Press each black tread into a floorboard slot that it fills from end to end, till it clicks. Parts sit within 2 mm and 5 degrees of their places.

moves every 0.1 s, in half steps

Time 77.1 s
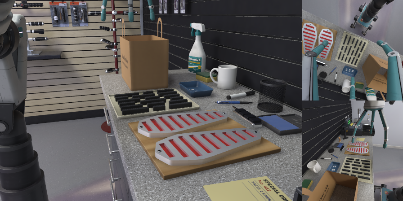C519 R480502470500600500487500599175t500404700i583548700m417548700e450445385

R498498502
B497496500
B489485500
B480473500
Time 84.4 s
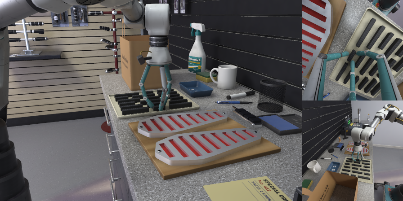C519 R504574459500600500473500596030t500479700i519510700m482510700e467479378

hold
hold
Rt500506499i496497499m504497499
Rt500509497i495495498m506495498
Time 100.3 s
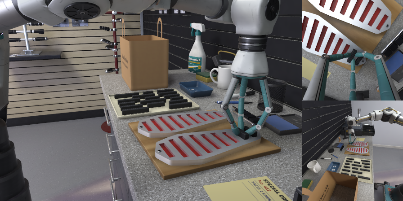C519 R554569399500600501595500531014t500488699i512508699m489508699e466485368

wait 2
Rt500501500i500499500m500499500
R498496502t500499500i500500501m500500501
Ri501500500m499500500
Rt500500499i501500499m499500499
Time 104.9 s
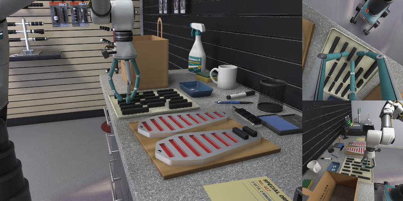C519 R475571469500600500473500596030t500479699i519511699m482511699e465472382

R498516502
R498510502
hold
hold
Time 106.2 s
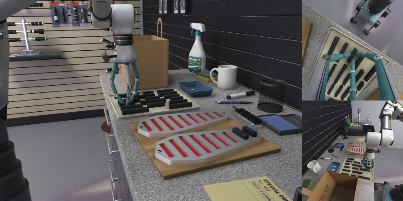C519 R475573469500600500473500596015t500487701i512508700m489508701e465472383

Rt500515495i492490496m507490497
Rt500517493i492489495m507489495
hold
hold
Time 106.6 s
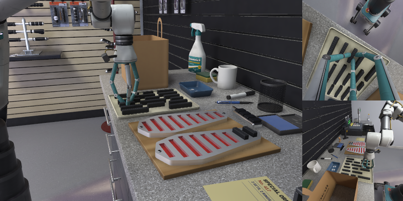C519 R475574469500600500473500596014t500488700i511508700m489508700e465472383

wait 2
R498480502
R498460500
R506444492500506500500
R518440478500514500500
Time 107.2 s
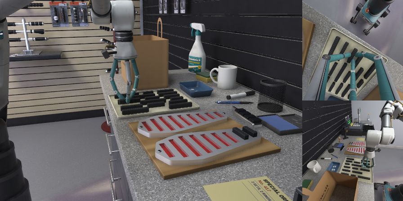C519 R476569469500600500473500596014t500488700i511508700m489508700e464471382

R543450455500528500500e481482458
R565462431500542500500
R586476411500554500500
R596488398498560500500
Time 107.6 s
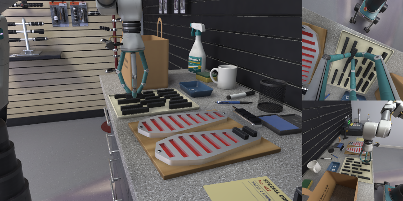C519 R484563460500600500492500600014t500488700i511508700m489508700e461468374

R602494394498564500500e483512436
R604498390498566500500e483512442
R604498390498568498500e483512446
R606498390498568498500e485516450
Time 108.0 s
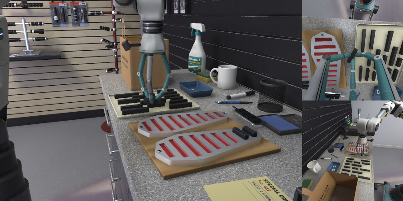C519 R498563445499600500522500598014t500488700i511508700m489508700e458470364

R606498390498566498500e489516460
R606498390500566498500e495520468
R606498390498566498500e498522476
R606498388498568498500e502522484
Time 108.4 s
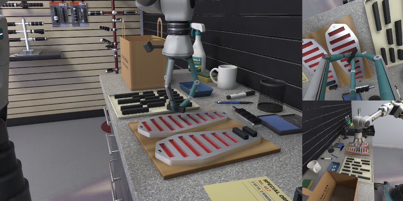C519 R517563426500600500559500581014t500488700i511508700m489508700e457473358

R606498388498568498500e506520494
R604498390500566500500e510520502
R596498398500562500500
R586498409498556498500
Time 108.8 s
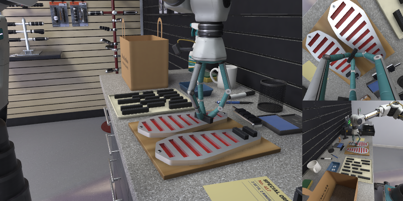C519 R534563408499600500583501555014t500488700i511508700m489508700e458476358

R569502427498546498500
R551506445498534498500
R533512463498522498500
R518518478498514498500
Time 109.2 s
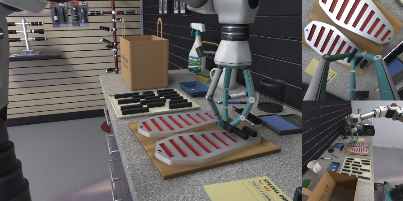C519 R543563399499600500593501537014t500488700i511508700m489508700e460479360

R508516490
R502512498
hold
hold
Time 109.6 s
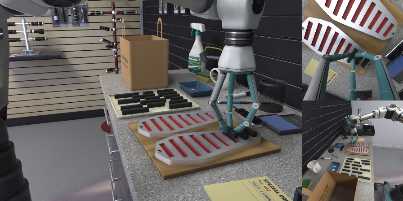C519 R545566397500600499594500533014t500488700i511508700m489508700e461480360

hold
R498498502
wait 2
R502500500
R506504498
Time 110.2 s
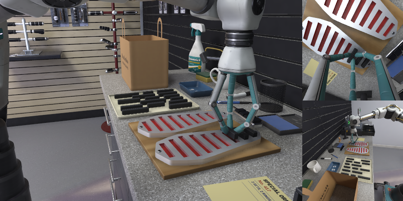C519 R546567396500600499594500533014t500488700i511508700m489508700e461481360

R506508498
R504510498498500500500
R500510500
R498506502
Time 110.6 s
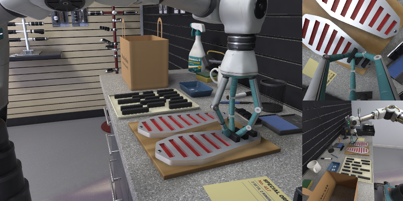C519 R547569396500600499594501533014t500488700i511508700m489508700e462482361

R496504502
hold
hold
hold
hold
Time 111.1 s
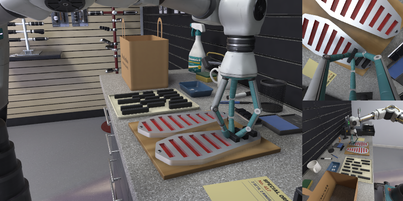C519 R547569396500600498594501533014t500488700i511508700m489508700e462482361

R498496502t500501500i500499500m500499500
R500496502t500501500i500499500m501500500
Rt500499500i501500500m499500500
Rt500499500i501500500m498500500
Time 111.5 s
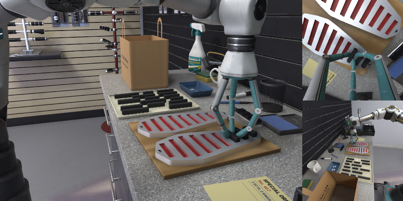C519 R547569396500600498594501533017t500485701i512509700m489509700e462482361

R498496502t500499500i502501500
R498492502t500498500i503501500m497501500
R498482502t500492499i507503500m493503500e500496506
R498472504t500493499i505502500m494502500e498490508
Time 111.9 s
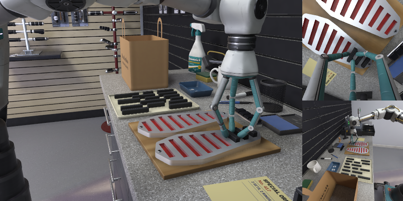C519 R547568396500600498594501533028t500480700i517511700m483511700e462482361

R494468514500494498500t500496499i503501499e500490506
R487472530500484500500m499499499e502490512
R477480560500468500500t500501500i500499500e504494514
R469486587500452500500e508494522
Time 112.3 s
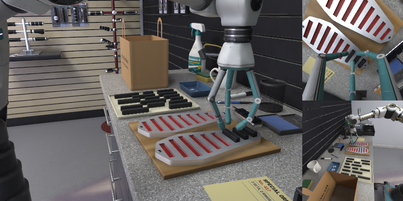C519 R546565399500600499592500539031t500478700i519511699m481511699e462479362

R462490611500440500500e509494530
R456494625500432500500e513494538
R454496633500426502500e517498548
R454498635502424502500e517500550
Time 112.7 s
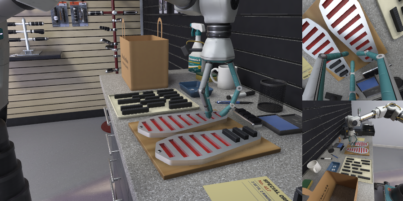C519 R539564420501600499570501572030t500478700i519511700m481511699e463478368

R454498637502424502500
R454498637502424500500
R452498637500424500500
R452498637500424500500e517508566
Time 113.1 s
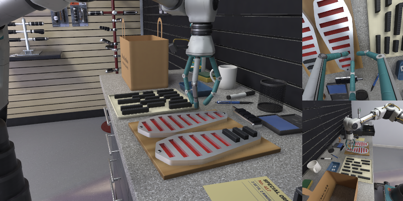C519 R532564441501600499535501594030t500478700i519511700m481511699e466478376

R452498635500424500500e521510576
R454498633502426502500e515506578
R456498625502430502500
R460502613502436502500
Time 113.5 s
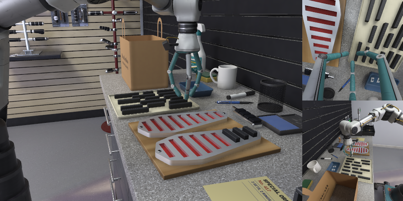C519 R526564461500600500496500600030t500478700i519511700m481511699e469479388

R468508593500448500500
R475514572500460500500
R483520548500474500500
R487522530502484500500
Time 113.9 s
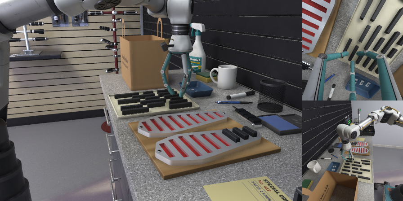C519 R522567472500600499475501597030t500478700i519511700m481511699e470481397

R494516514
R496510508
hold
R496502502
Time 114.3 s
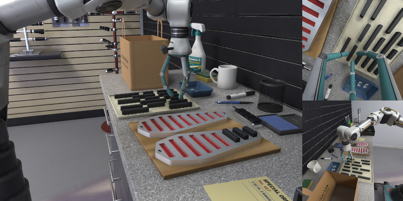C519 R522569473500600500473500596030t500478700i519511700m481511699e471483397

hold
hold
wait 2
R498508502
R496518500
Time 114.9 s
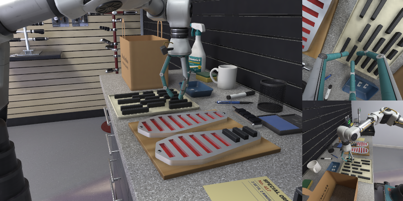C519 R522569473500600500473500596030t500478700i519511700m481511699e471483397

R496524500e506510506
R498522500
R498514502
R498510502
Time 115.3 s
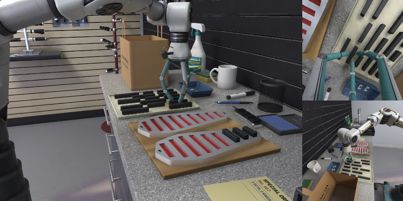C519 R522572473500600500473500596030t500478700i519511700m481511699e471484397

hold
hold
hold
hold
Rt500511500i493496500m507496501
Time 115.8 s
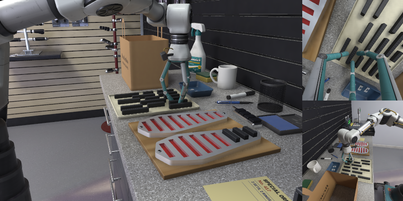C519 R522574473500600500473500596030t500478700i519511700m481511699e471485397

hold
Rm506497500
Rt500506499i495497499m505497499
Rt500509497i494495498m507495497
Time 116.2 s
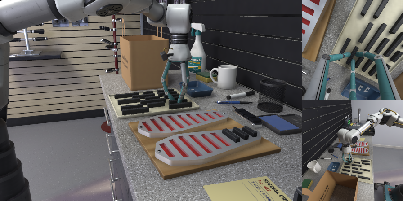C519 R522574473500600500473500596018t500486701i513509700m487509700e471485397

Rt500512496i493493497m508493496
Rt500513495i492491497m509491496
Rt500515495i491489496m509489496
Rt500516494i491488495m508488496
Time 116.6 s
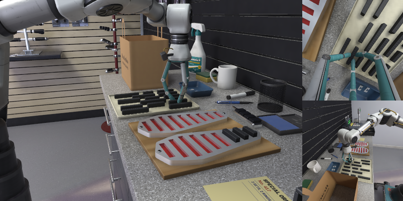C519 R522574473500600500473500596015t500488700i512508700m489509699e471485397

hold
hold
R496478502
R496460500
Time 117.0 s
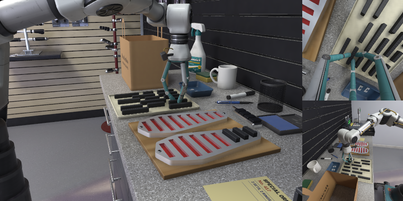C519 R522574473500600500473500596014t500488700i511508700m489508699e471484397

R500444490498506500500
R502440472498516500500
R511450442498532500500e489472462
R515462414500548500500e487474438
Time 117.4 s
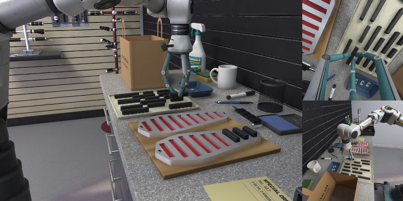C519 R522566471500600500477500597014t500488700i511508700m489508699e470481395

R522476388500562500500e485478424
R524488374500570500500e481486412
R526494366500574500500e480490410
R526498364500576500500e479494414
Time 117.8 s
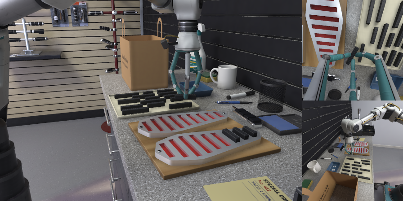C519 R526563454500600500509500600014t500488700i511508700m489508699e467477382

R526496364498576500500e477496420
R526498364498578500500e475498424
R526498364498578500500e475500428
R526496364500578500500e473500430
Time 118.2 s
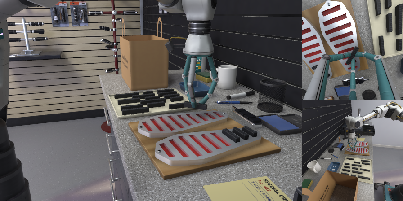C519 R531563430500600500553500585014t500488700i511508700m489508699e463476369

R526496362500576500500e475506434
R526496364500576500500e475506440
R524498374498570500500e479508450
R520498386498564500500e483506460
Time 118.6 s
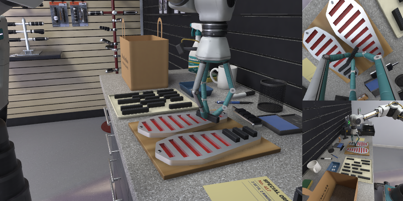C519 R535562409500600501582500557014t500488700i511508700m489508699e459476359

R516502408498552500500
R511506430498540500500
R509514454498526500500
R504518474498516500500
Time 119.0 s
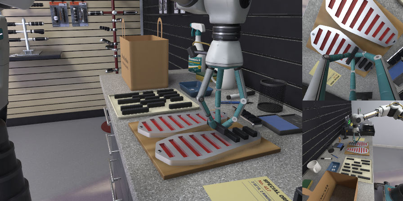C519 R538564396499600500594501535014t500488700i511508700m489508699e457477354

R500518488
R498512496
hold
hold
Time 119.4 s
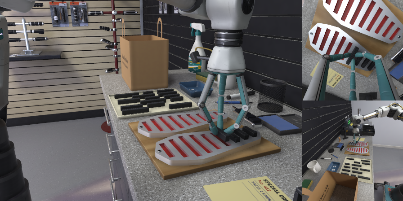C519 R538566394499600500595501532014t500488700i511508700m489508699e457478354

hold
hold
R498498502502500500500
hold
hold
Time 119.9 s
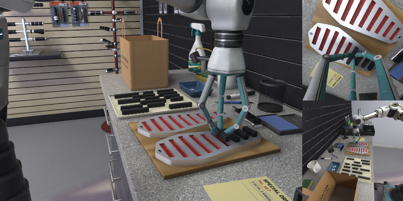C519 R538567394499600500595501532014t500488700i511508700m489508699e457479353

hold
R502500500
R506504500498498498500
R506508500
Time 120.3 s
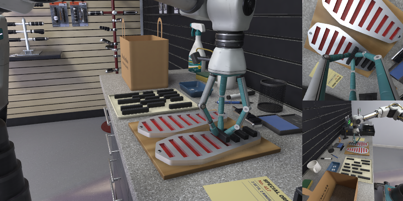C519 R539567394499600501595500532014t500488700i511508700m489508699e457479354

R504510500
R500510500
R498508500
hold
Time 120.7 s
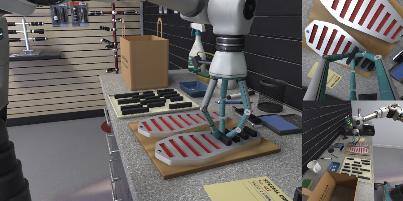C519 R540569394500600500595500532014t500488700i511508700m489508699e458480354

hold
hold
hold
R500496502t500501500i500499500m500499500
R500496504t500501500i500500501m500500501
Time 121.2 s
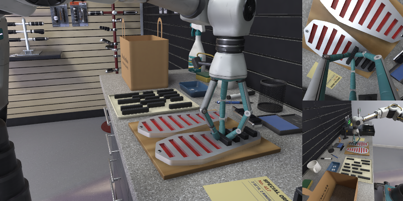C519 R540569394500600500595500532016t500486700i512508700m488509700e458480354

Rt500499500i501500500m499500500
Rt500499499i501500499m499500499
R498496502t500499499i502501499m498501499
R498492502t500498500i503501500m497501500
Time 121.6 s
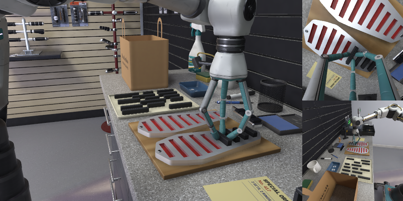C519 R540569394500600500595500532019t500484700i513509699m487509699e458480354

R498482502t500493500i506503500m494503500
R496472504t500494500i505501500m495501500
R490468510500494500500i503501500e498488504
R478472522500486500500e494486500
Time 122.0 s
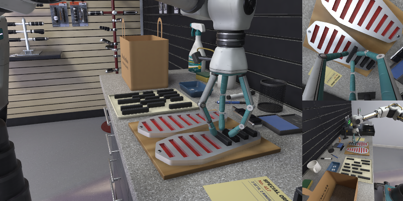C519 R540566394500600500594500533031t500478700i518511700m481511699e458479354

R457480545500472500500e492486496
R439486567500458500500e490488492
R423492585500446500500e490486494
R412492597500440500500e492488496
